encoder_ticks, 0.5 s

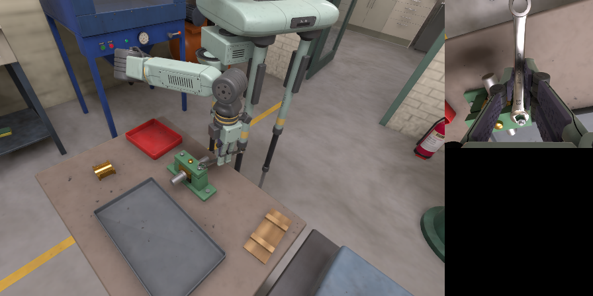R joints -6 110 -73 111 -65 97 -59, 392 389 100, 0 0 -100, -3 100 0, 12. Torso joints 612. Base. Camera 688 808 620, -42 -60 -69, -86 50 8
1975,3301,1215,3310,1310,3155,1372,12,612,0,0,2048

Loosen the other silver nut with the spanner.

1995,3281,1235,3326,1298,3177,1250,0,613,0,0,2048
